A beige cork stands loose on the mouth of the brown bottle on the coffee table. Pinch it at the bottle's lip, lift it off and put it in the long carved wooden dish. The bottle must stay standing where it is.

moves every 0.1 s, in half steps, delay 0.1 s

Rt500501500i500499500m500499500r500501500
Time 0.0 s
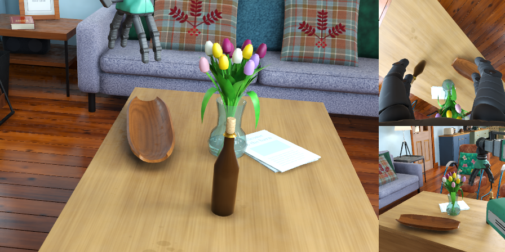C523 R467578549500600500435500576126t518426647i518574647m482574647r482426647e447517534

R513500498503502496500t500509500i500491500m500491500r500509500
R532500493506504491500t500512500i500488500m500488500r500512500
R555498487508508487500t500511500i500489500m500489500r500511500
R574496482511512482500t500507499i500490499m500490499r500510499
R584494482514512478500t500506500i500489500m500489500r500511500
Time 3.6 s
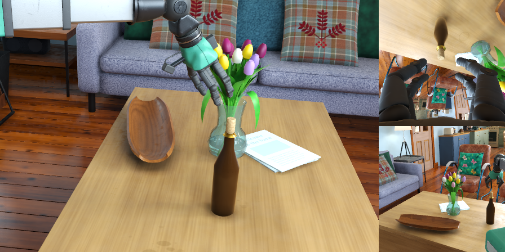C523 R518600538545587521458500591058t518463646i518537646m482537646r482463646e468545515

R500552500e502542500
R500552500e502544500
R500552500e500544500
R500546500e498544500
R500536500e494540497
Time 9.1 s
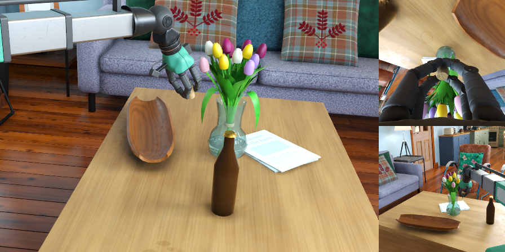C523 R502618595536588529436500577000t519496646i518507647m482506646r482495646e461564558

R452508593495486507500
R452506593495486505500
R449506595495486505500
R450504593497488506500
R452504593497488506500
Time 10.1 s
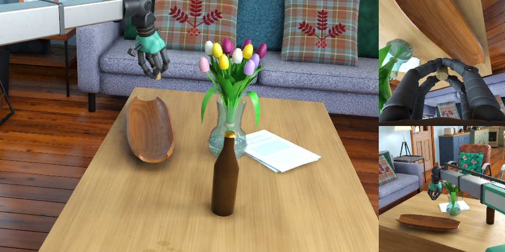C523 R475621645521593528419501559000t519496646i518507647m482506646r482495646e448564606

R485500528502496500500
R492500513
hold
hold
hold
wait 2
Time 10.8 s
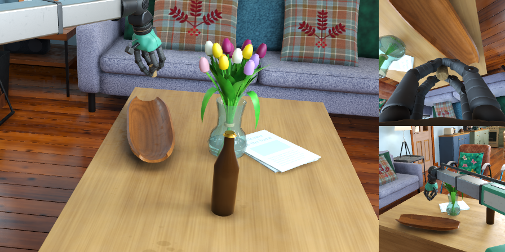C523 R472621650520593530418500557000t519496646i518507647m482506646r482495646e446564611

R500506500
R500514500e502514502
R500524500e502524502
R500534500e502534502
R500544500e502540502
R500552500e503544505
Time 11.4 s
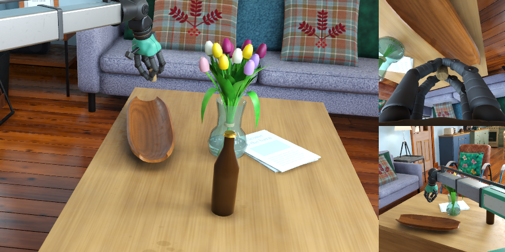C523 R472626650520593530418500557000t519496646i518507647m482506646r482495646e446569611

R500558500e507544509
R500554500e503544505
R500554500e502542502
R500554500502500498500e502542502
R500556500e501544504
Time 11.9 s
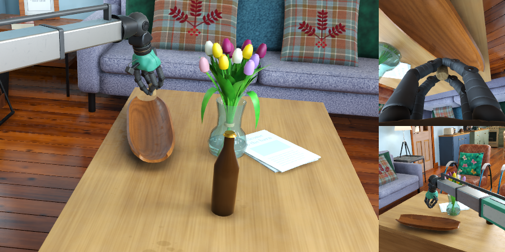C523 R472639650520594528418500557000t519496646i518507647m482506646r482495646e446581612

R500554500e502542502
R500554500e502542502
R500554500e502544502
R500554500e500542500
R500556500e502544502
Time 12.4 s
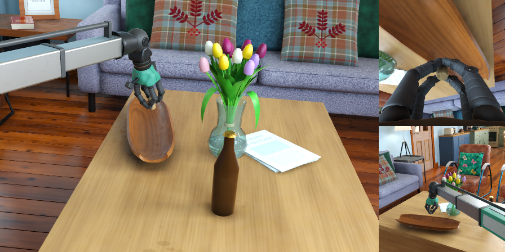C523 R472652650519594528418500557000t519496646i518507647m482506646r482495646e446594612

R500554500e502542502
R500554500e502544502
R500554500e500544500
R500554500e502544502
R500554500e502544502
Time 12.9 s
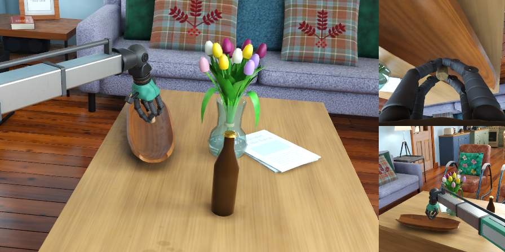C523 R472664650519594528418500557000t519496646i518507647m482506646r482495646e446606612

R500554500e502544502
R500552500e500544500
R500544500e498542498
R500532500e497534495
R500518500e498518498
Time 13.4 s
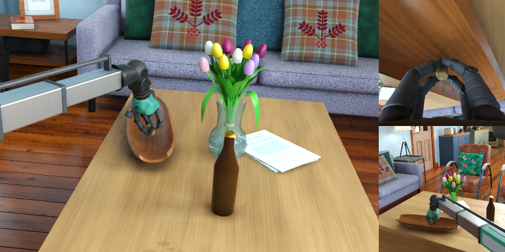C523 R472676650520594529418500557000t519496646i518507647m482506646r482495646e446619612

hold
hold
hold
Rt500506497i500491495m500491496r500508496
Rt500494499i500502498m500503499r500496499
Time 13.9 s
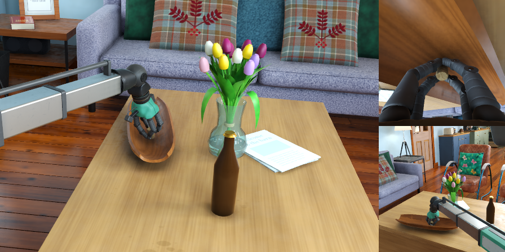C523 R472679650520593529418500557000t519496646i518507647m482506646r482495646e446621611

Rt500484500i500513500m500514500r500485500
Rt500483501i500516501m500517501r500483501
Rt500488501
Rt500495500
Rm500502500
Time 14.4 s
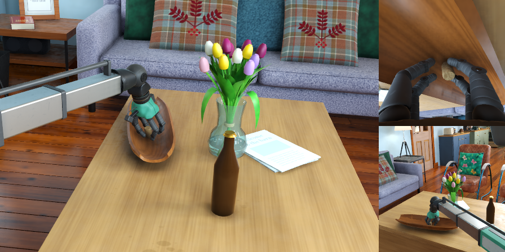C523 R472679650520593529418500557026t519479647i518521647m482521647r482479647e446621611

hold
hold
hold
hold
hold
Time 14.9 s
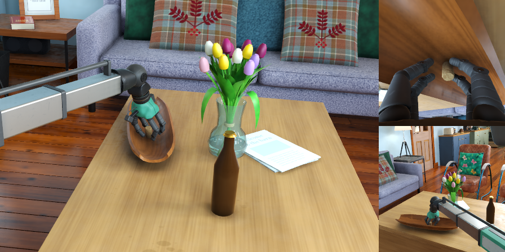C523 R472679650520593529418500557030t519477647i518523647m482523647r482477647e446621611

hold
hold
hold
hold
hold
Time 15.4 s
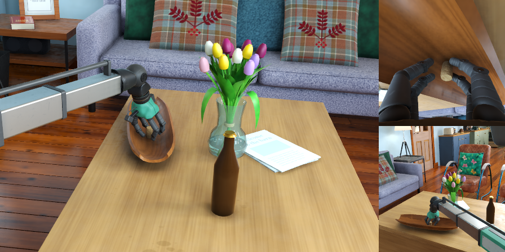C523 R472679650520593529418500557030t519477647i518523647m482523647r482477647e446621611

hold
hold
R500498500
R500488500e500488500
R500474500e500474500
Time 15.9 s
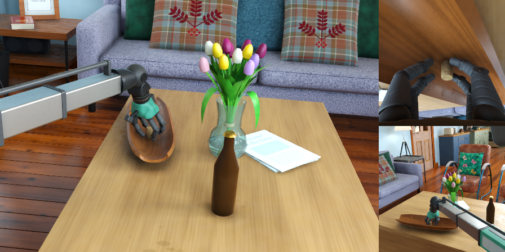C523 R472678650520593529418500557030t519477647i518523647m482523647r482477647e446621611

R500462500e500462500
R500450500e498458498
R500442500e495456493
R500446500e497456495
R500446500e500456498
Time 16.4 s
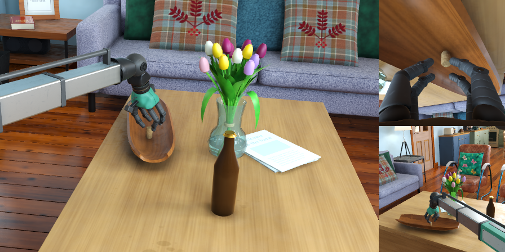C523 R472668650521593530418500557030t519477647i518523647m482523647r482477647e445611611

R500446500e500458498
R500446500e500458498
R500448500e500456500
R500446500e500458500
R500446500e500458500
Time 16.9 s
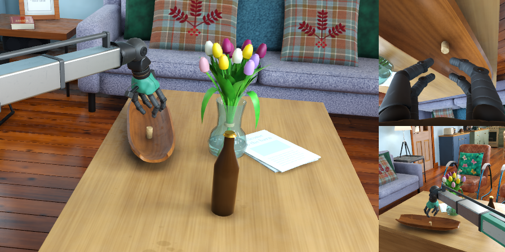C523 R472656650521593531418500557030t519477647i518523647m482523647r482477647e445599611

R500452500e502458502
R500464500e505462507
R500482500e503480505
hold
hold
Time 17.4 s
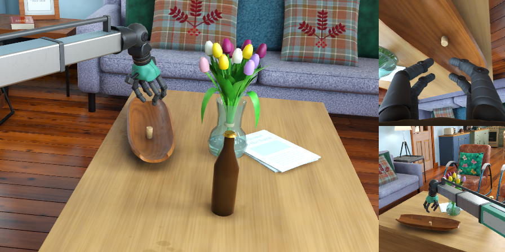C523 R472646650520593529418500557030t519477647i518523647m482523647r482477647e446588611

hold
hold
hold
hold
hold
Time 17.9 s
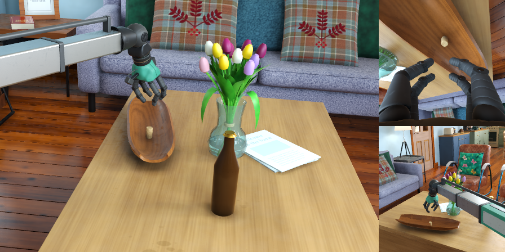C523 R472646650520593529418500557030t519477647i518523647m482523647r482477647e446589611

hold
hold
hold
hold
hold
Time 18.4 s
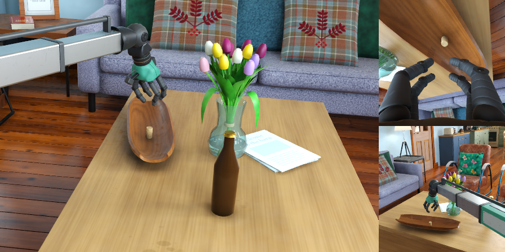C523 R472646650520593529418500557030t519477647i518523647m482523647r482477647e446589611

done
